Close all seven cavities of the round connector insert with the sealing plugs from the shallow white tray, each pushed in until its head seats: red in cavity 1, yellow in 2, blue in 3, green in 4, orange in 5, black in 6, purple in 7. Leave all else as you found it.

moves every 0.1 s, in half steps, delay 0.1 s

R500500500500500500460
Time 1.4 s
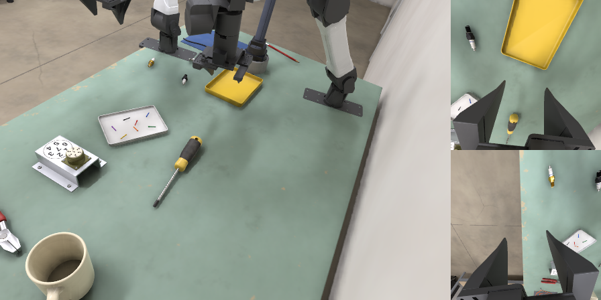C546 R437601459501600501594499467075 L517615430501600501594499467075

R502500496500500500460 L504492483500494503500
R506502489500498500460 L510480457498486504500
R511506477501498499465 L525462422495476510500
R518514463501496499500 L538446392492466515500
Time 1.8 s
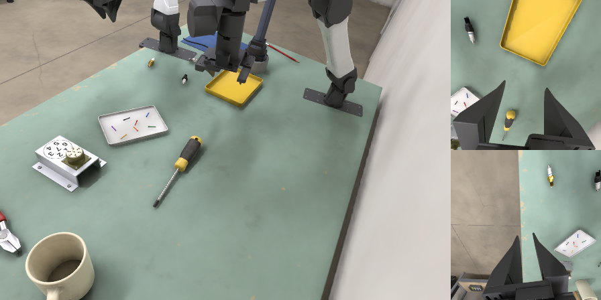C546 R438601457501600501595499468016 L519613425500600500596500472075

R523524445501494499500 L556436373492460518500
R533536428501494499500 L570438374490458516500
R541548410504494499500 L582454382494458511500
R550558397504492499500 L586476389497458505500
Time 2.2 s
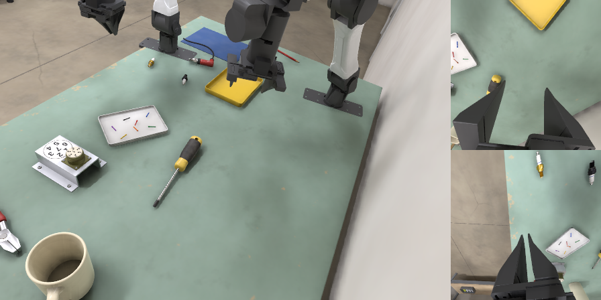C546 R443606446502600503596498472010 L530602400490599493600510499075

R557568386504492499500 L590492394499458501500
R560574380504492499500 L594496401500460500500
R558576385504492499500 L583494421500466500500
R555576393504492499500 L563496444500476500500
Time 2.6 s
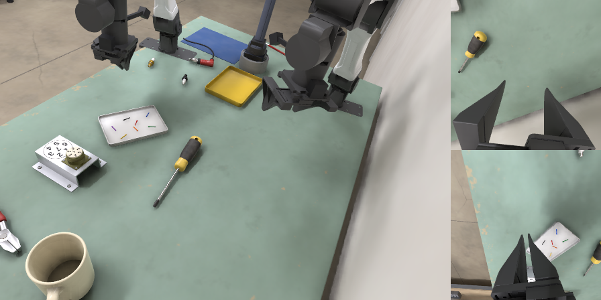C546 R453619424503600506597498477010 L548601380492599489596511526075

R548568407504492499500 L539498468500486500500
R542558420501494499500
R534546435500494500500 L506502498
R524536452
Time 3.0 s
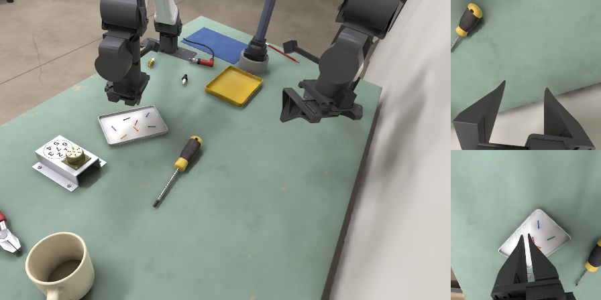C546 R462631408503599510598499482010 L554600374493599488593511534075

R518530466500498500500 L500502503503500500500
R513524478500498500500
R507518486
hold
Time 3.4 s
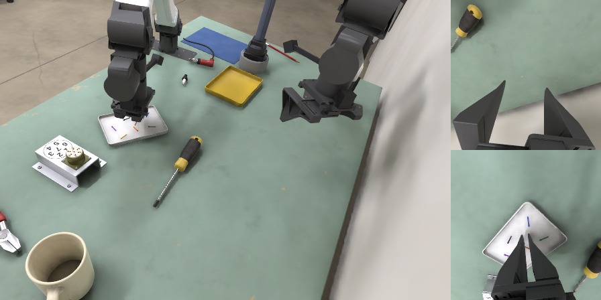C546 R465635403503599511599499484010 L555600374493599489593511534075

hold
R500506497
R490514498500500497500
R483522502502500496500
R484526503503500497500
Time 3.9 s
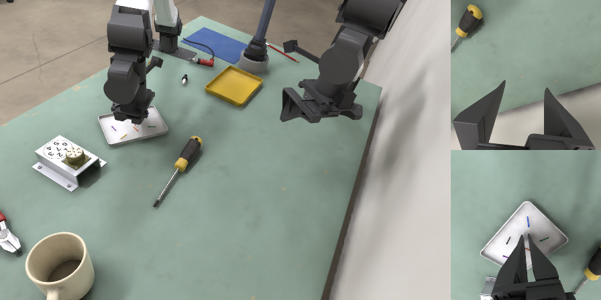C546 R464636402504599510599498484010 L555600374493599489593511534075

R490528504
R493534501
R494538500
hold
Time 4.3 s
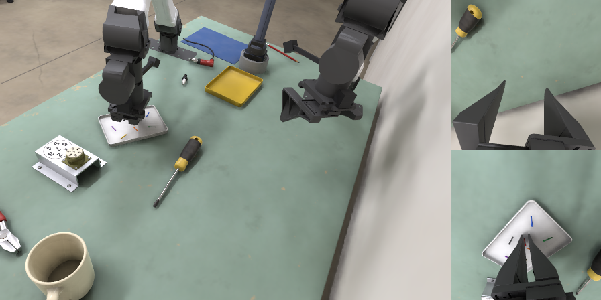C546 R463637402505599510599497484010 L555600374493599489593511534075

R494540500
hold
hold
R491540492
R489542488
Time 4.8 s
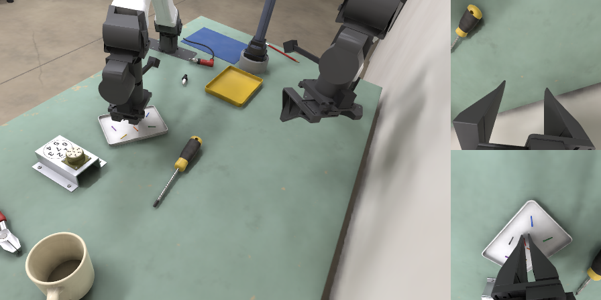C546 R463636402505599510599497484010 L555600374493599489593511534075

R492546485
R497544487
R495546488
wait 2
R495548488500500500503
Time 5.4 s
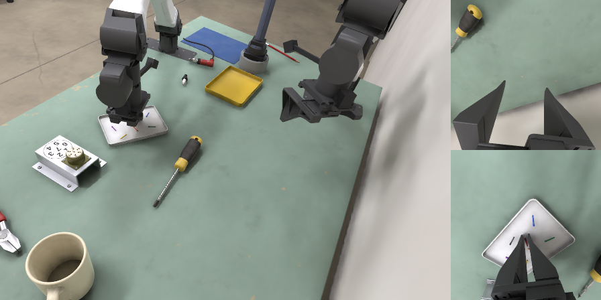C546 R462637402505599512599497484010 L555600374493599489593511534075

R495548488500500500503
R495548488500500500494
hold
hold
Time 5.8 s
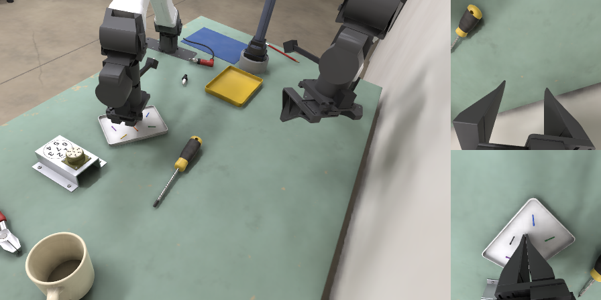C546 R462637401505599511599497484003 L555600374493599489593511534075

hold
hold
hold
R494532490500500500497
R494518490501504501500
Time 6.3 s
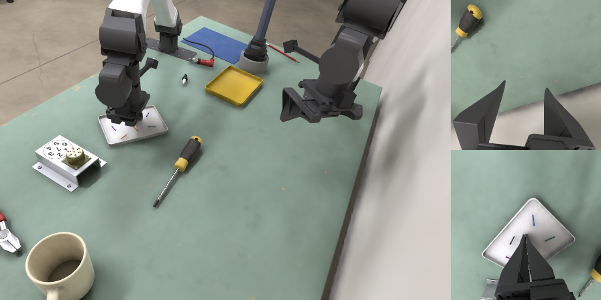C546 R462637401505599511599497484003 L555600374493599489593511534075

R494516490501524504500
R498514491501548504506
R498514491501572507500
R495516491501588510500
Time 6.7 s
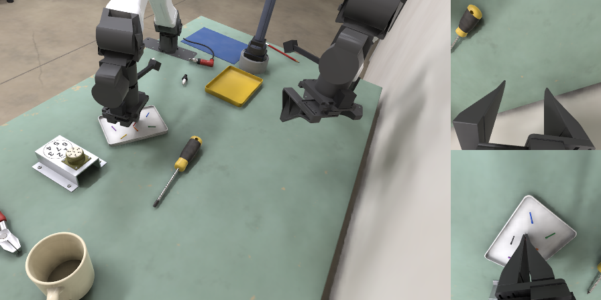C546 R462637400506599511595498469002 L555600374493599489593511534075

R493520493502594511500
R493522493502594511500
R493522495502578509500
R495524497502558506500
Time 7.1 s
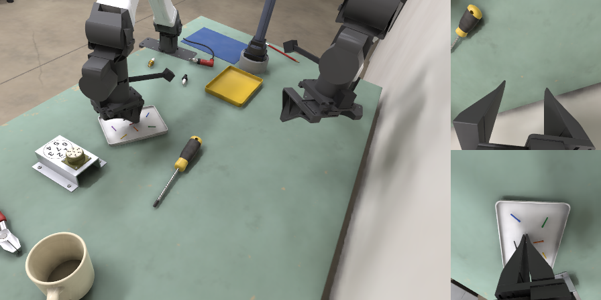C546 R462637399506599509559504419002 L555600374493599489593511534075

R495532497501532504500
R496540498
R496542498
R493540498503502503500
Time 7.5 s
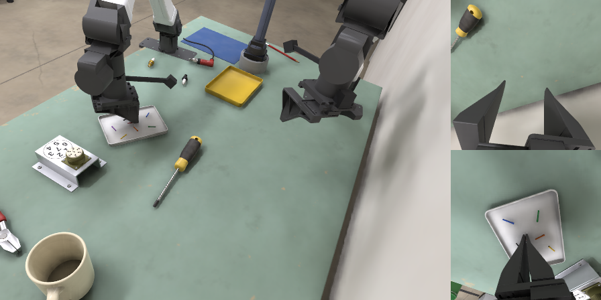C546 R462638399506600507536504407002 L555600374493599489593511534075

hold
hold
R493540498503502503510
R495540497503502503507
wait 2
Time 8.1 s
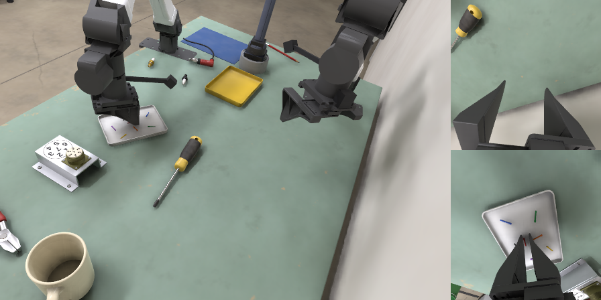C546 R462638398506600506536504407009 L555600374493599489593511534075

R491530502
R493514504
R493506504504492504500
R493504504502480506500
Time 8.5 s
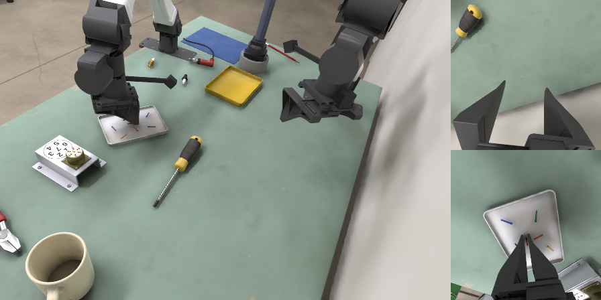C546 R462637399506600507536504407009 L555600374493599489593511534075

R492504499501462504500
R495504497501446507500
R497498497499428508500
R499496499499414508500
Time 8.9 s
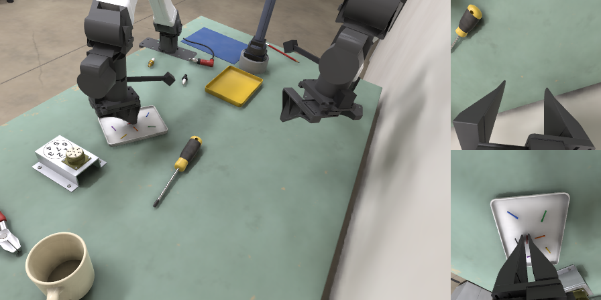C546 R461637399500600508561507421009 L555600374493599489593511534075

R497496497502406509500
R496496498506396510500
R496496498508390512500
R497496500512388513500
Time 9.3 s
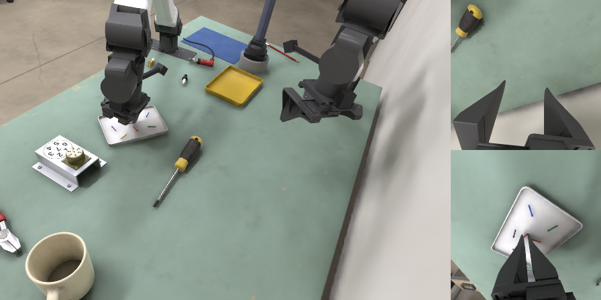C546 R460636399489599506596512476009 L555600374493599489593511534075

R497496500515386514500
R497492497518384514500
R497490497520382517500
R496490498522384518500
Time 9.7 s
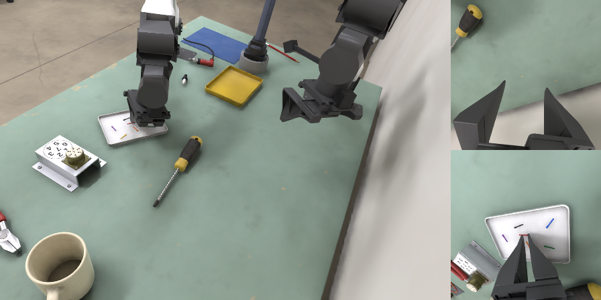C546 R459636398476597502583519553009 L555600374493599489593511534075

R497492500526386520500
R496496501529390520500
R497498500529400520500
R499498501527412519500
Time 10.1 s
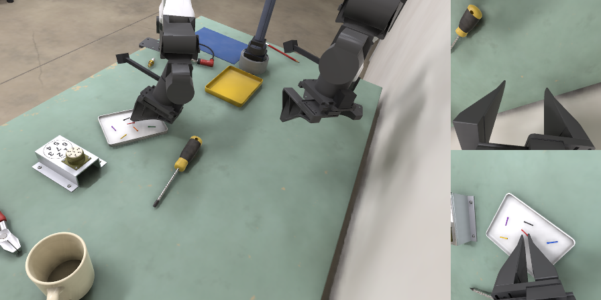C546 R459636398464593495519512597009 L555600374493599489593511534075

R499498499523426517500
R499498499519442515500
R499498499513458512500
R500502503509474508500
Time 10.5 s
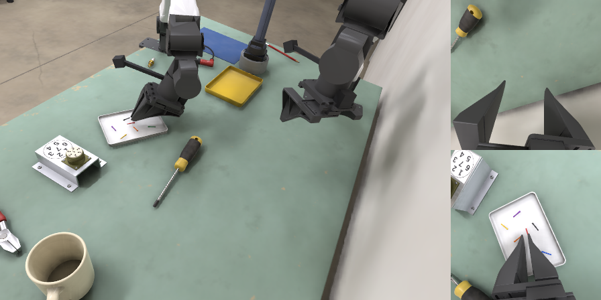C546 R458636397458590490471497596009 L555600374493599489593511534075

R500502503504486504500
hold
hold
hold
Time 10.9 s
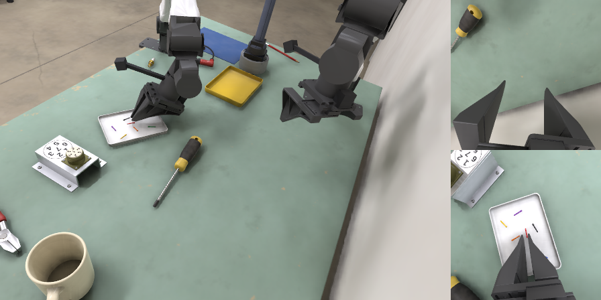C546 R458637398456589490463493593009 L555600374493599489593511534075

R494504500503496500500
R490512498506494500500
R493516498506494500500
R494518500
R497520503
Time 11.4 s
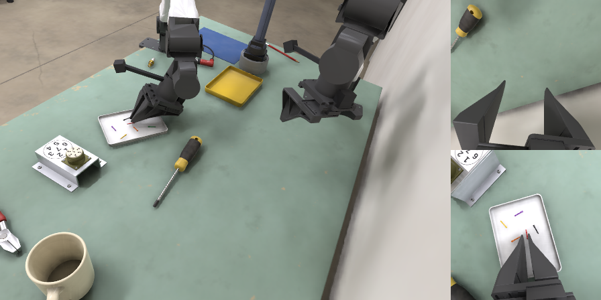C546 R457638397456589490461491591009 L555600374493599489593511534075

R500518503
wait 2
R498512504501500499503
R500512503501500499503
R501512504504500499497
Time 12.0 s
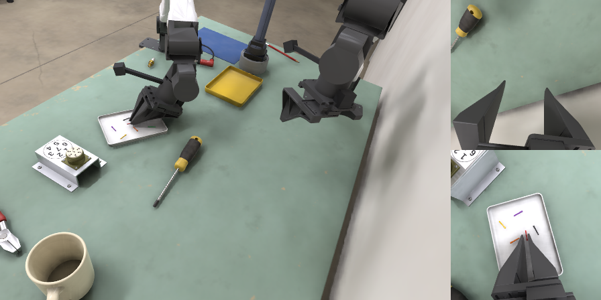C546 R457640397456589490460491591009 L555600374493599489593511534075

hold
R498512504
hold
hold
hold
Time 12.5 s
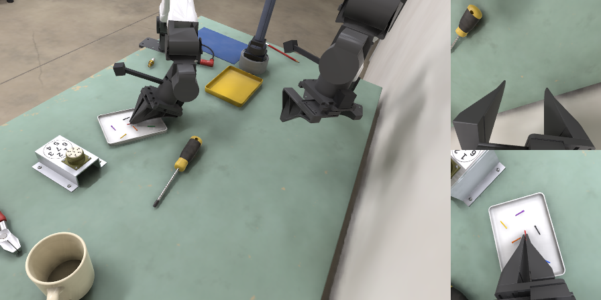C546 R457640397456589490461491591003 L555600374493599489593511534075

hold
hold
R496498496496508496497
R494484484488518489500
R489476472476534482500
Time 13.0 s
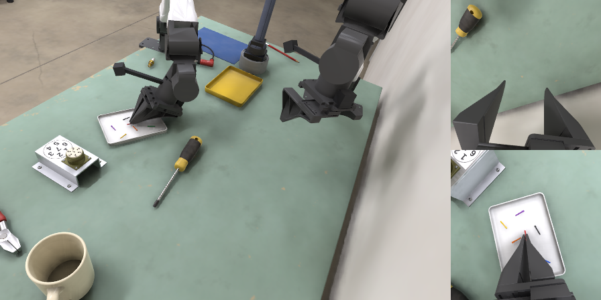C546 R457639397457590490462492592002 L555600374493599489593511534075

R485472462465546472506
R480468451454560463500
R477462440449572454500
R474456432444580446500
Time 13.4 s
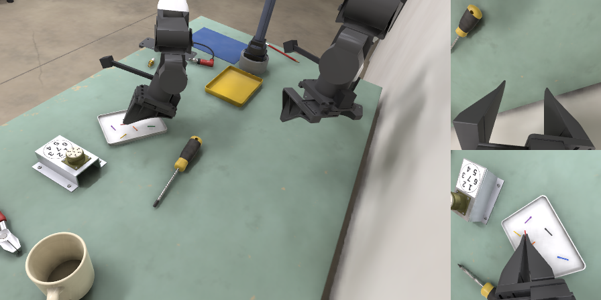C546 R454635390468593482492516598002 L555600374493599489593511534075

R472458426441584440500
R469464426443582436500
R469466423443582430500
R469470423446576427500
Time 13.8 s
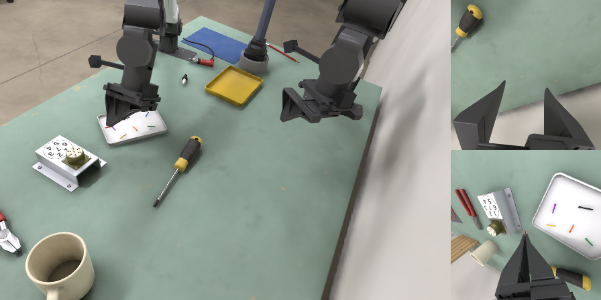C546 R449627377489590458555541573002 L555600374493599489593511534075

R470474427451568426500
R474482437457554434500
R478488448464544441500
R481500463473532452500
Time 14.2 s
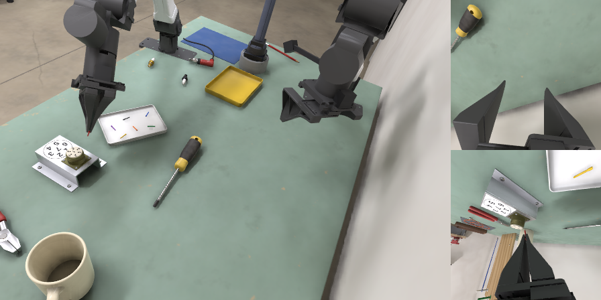C546 R444622363504573431595519526002 L555600374493599489593511534075

R487508477481522463500
R492514488490512477500
R498514494494508487500
hold
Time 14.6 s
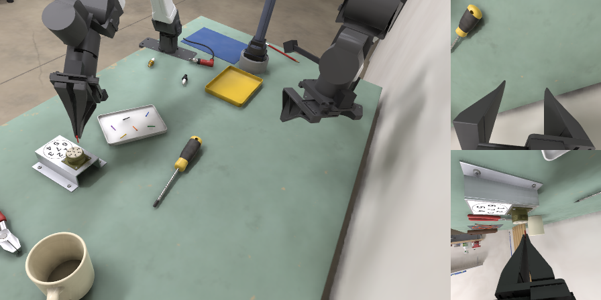C546 R442622358509560421600496508002 L555600374493599489593511534075

hold
hold
R498508491499500496500
R498510486499500493500
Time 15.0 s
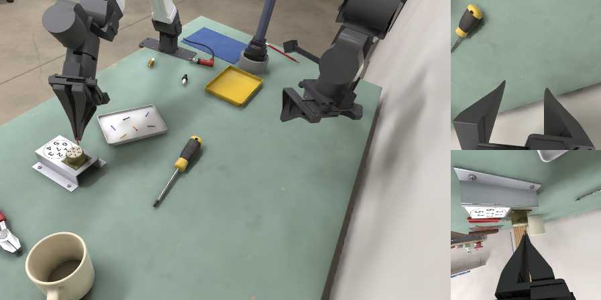C546 R442623357508559420600494506002 L555600374493599489593511534075

R498514486
R498512491
R498508494
hold
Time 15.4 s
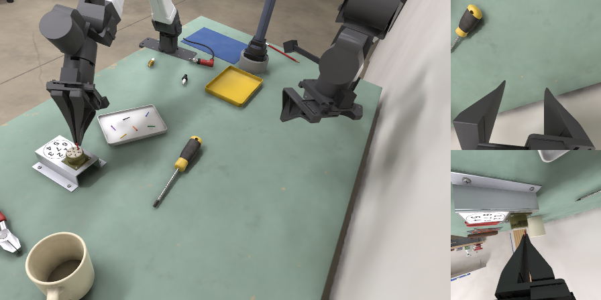C546 R442625356510559420599491506002 L555600374493599489593511534075

hold
R498502494
R498504494497502500500
R496506498
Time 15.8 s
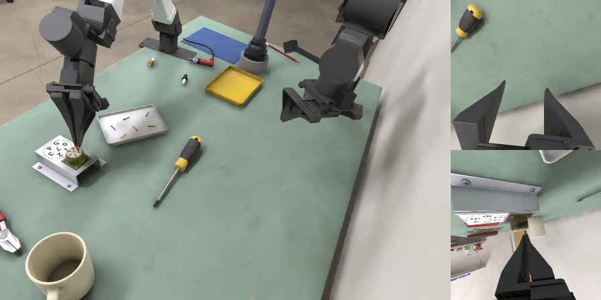C546 R442625355510558420599491506002 L555600374493599489593511534075

R496510501
R500510503501500499500
R500508503
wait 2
R501504501
R501502501503498500500
hold
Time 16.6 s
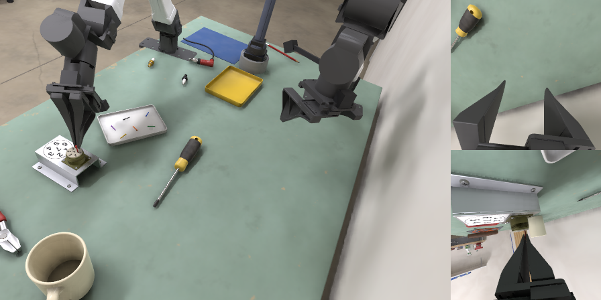C546 R442626355510557419599491506002 L555600374493599489593511534075

hold
hold
R500506503
R500512503
R501516504
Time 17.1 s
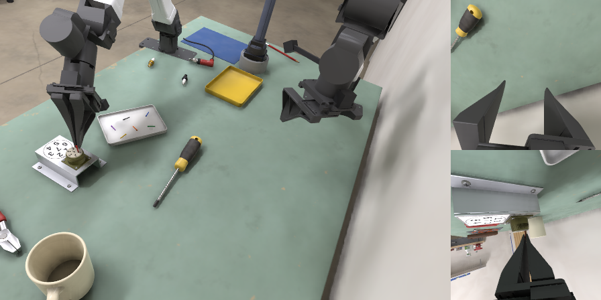C546 R441626355510558419599491506002 L555600374493599489593511534075

R501516504
R501516504
hold
hold
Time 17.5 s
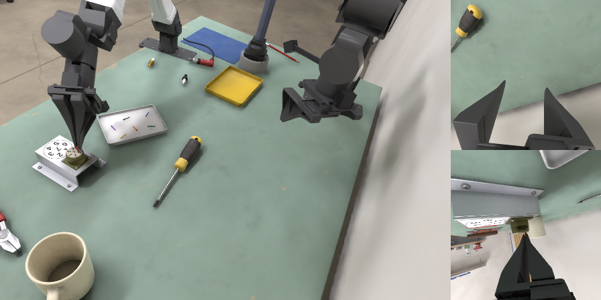C546 R441627355510557419599491506002 L555600374493599489593511534075

R501512504503500497510
R501514504503500497507
hold
R500512503503500500500
